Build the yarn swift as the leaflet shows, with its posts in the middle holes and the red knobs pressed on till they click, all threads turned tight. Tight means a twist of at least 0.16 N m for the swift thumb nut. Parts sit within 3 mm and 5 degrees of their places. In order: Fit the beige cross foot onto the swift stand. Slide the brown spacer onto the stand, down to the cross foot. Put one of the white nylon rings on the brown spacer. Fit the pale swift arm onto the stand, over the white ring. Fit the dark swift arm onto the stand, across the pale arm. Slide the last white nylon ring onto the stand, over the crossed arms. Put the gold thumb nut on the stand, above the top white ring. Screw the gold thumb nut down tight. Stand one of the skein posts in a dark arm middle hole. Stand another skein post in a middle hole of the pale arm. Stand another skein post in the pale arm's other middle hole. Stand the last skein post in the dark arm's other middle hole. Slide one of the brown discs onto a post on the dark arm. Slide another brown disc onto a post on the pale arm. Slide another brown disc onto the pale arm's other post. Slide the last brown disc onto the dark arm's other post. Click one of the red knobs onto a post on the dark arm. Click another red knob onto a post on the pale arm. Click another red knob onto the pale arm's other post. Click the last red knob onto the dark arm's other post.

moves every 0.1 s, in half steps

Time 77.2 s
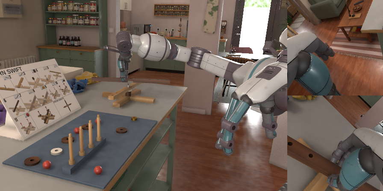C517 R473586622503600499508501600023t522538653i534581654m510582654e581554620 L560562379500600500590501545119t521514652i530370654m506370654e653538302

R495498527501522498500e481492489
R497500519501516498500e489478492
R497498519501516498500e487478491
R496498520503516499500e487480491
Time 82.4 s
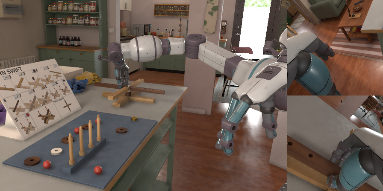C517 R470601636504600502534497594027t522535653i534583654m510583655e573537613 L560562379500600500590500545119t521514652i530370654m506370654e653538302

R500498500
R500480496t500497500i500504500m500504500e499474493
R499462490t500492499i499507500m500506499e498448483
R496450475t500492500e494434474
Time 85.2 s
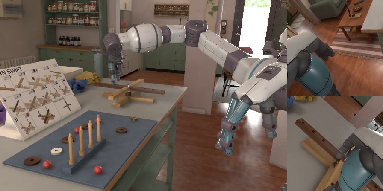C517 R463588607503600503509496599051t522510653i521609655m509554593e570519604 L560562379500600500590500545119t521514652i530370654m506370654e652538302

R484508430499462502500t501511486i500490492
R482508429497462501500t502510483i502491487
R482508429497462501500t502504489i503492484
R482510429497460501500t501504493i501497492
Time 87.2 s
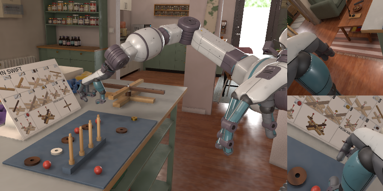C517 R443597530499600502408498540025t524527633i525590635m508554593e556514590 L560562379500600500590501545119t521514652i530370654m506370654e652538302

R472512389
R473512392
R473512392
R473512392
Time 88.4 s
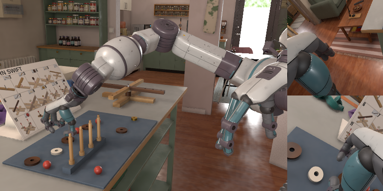C517 R427608464499600501408499539025t524527633i525590635m508554593e522521541 L560562379500600500590500545119t521514652i530370654m506370654e653538302

R493534471e481540485
R498520492e493522501
hold
hold
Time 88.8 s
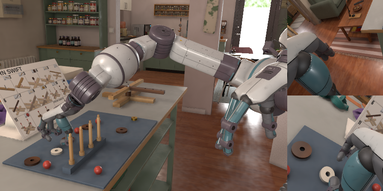C517 R426613460498600501408498539025t524527633i525590635m508554593e520526539 L560562379500600500590500545119t521514652i530370654m506370654e652538302

hold
R499520493499500502500
R501540489
R500548491
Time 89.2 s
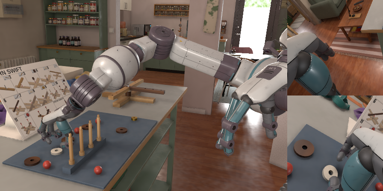C517 R427616459498600501408498539025t524527633i525590635m508554593e519527538 L560562379500600500590500545119t521514652i530370654m506370654e653538302

R499536497t500502500i500498500
R500524500t500505500i501495500
R503512499
R501504498i501495500
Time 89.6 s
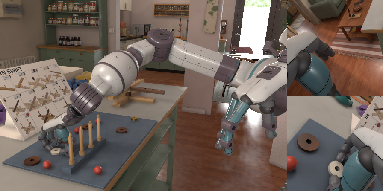C517 R427622459498600501408498539019t524530633i526586635m508554593e518529537 L560562379500600500590500545119t521514652i530370654m506370654e653538302

Rt500498500i499500500
Rt501505498i501492497m500500498
Rt501514495i502485493m500499496
Rt502521493i504480491
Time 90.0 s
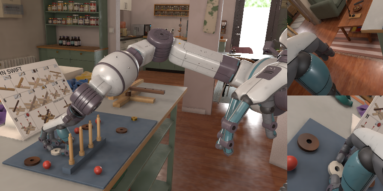C517 R427622458498600500408498539017t525531632i526584634m508554590e518530537 L560562379500600500590500545119t521514652i530370654m506370654e653538302

Rm500500496
R501500503t502522492i504478490m500500496
R503482511m500500496
R506462526m500500496
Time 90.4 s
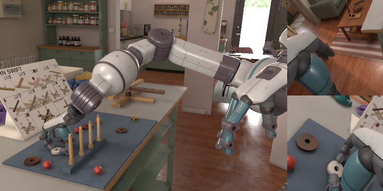C517 R427620460498600501408498539016t526532633i525584635m509553585e518529538 L560562379500600500590500545119t521514652i530370654m506370654e653538302

R517450557t500518493i504481492m500500496
R529456589m500500496
R534468609t500519492i504480490m500500497
R534478614t500521491i503478489m500501498
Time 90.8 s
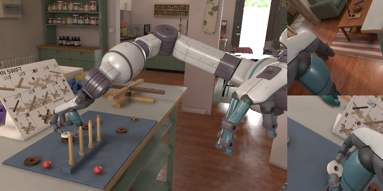C517 R432611478497600500408497539016t526532633i527584636m509554581e525525554 L560562379499600500590500545119t521514652i530370654m506370654e653538302

R534484614m500501498
R534486612m500502498e552524610
R534486612
R534486614
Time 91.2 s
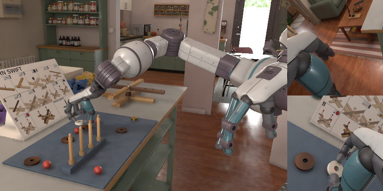C517 R439608501497600500408497539017t526532633i525584636m509556578e536529577 L560562379500600500590500545119t521514652i530370654m506370654e653538302

R534484614
R536486613
R534486612501502498500
R534486614
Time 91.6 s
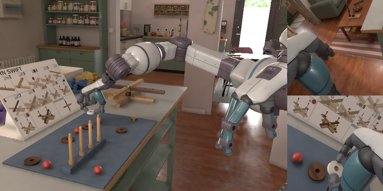C517 R446605524497600500408497539017t526532633i525584636m509556578e550539597 L560562379500600500590500545119t521514652i530370654m506370654e653538302

R534484614
R534486614
R534486612
R534486612
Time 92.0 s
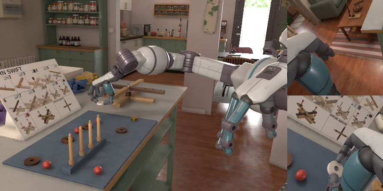C517 R454601547496600500408497539017t526532633i525584636m509556578e565558612 L560562379500600500590500545119t521514652i530370654m506370654e653538302

R534486614
R532486613t499521491i505478488e560600528
R532486613
R534484614502502496500
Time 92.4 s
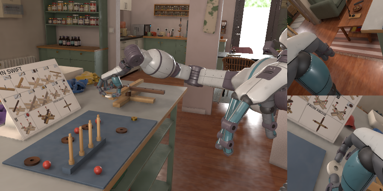C517 R460598570497600500408497539017t525532634i529584636m509556578e578580618 L560562379500600500590500545119t521514652i530370654m506370654e653538302

R534482614
R534482614
R533484616
R534484614
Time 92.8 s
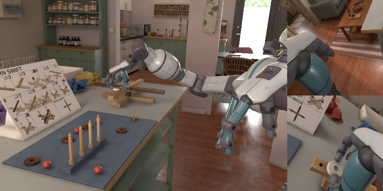C517 R467595594497600500408497540017t525532634i529584636m509556578e587595619 L560562379500600500590500545119t521514652i530370654m506370654e653538302

R533482616
R535482615
R534484614e528520504
R534486614
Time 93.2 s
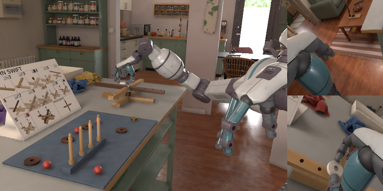C517 R475592617497600501408497540017t525532634i529584636m509556578e593602619 L560562379500600500590500545119t521514652i530370654m506370654e653538302

R532494609
R529506598
R518522567
R510530535
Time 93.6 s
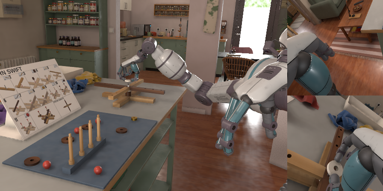C517 R480594634497600500408497540017t525532634i529584636m509556578e597606619 L560562379499600500590500545119t521514652i530370654m506370654e653539302

R502520513
R501508503
hold
hold
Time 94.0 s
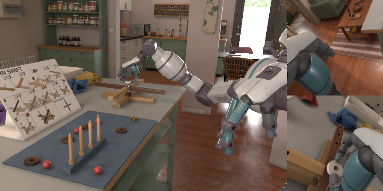C517 R480595635497600501408497540017t525532634i529584636m509556578e598608619 L560562379500600500590500545119t521514652i530370654m506370654e652538302

R501500498508500498500
R501500498514500496500t502521491
R500500496511500497500
R499498497504500497500
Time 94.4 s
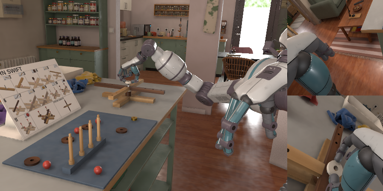C517 R480595635499600508408496540017t526532634i529584636m509556578e599607619 L560562379500600500590500545119t521514652i530370654m506370654e652538302

R500500500
hold
hold
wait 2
R498502499
